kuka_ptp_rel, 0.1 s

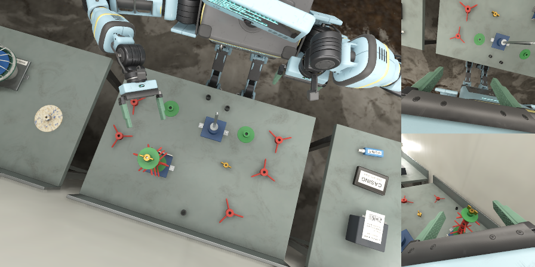R joints 158 73 -108 126 70 -35 9, 553 -242 1169, 83 47 -30, 56 -65 52, 110. L joints 164 44 -81 114 -43 109 -98, 317 182 1199, 0 0 -100, 0 -100 0, 110. Torso joints 371. Camera 706 -18 1960, -20 -5 -98, -28 96 0

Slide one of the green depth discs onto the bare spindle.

R: PTP_REL {A1 -0.52, A2 0.93, A3 0.02, A4 0.43, A5 3.17, A6 -3.34, A7 2.39}
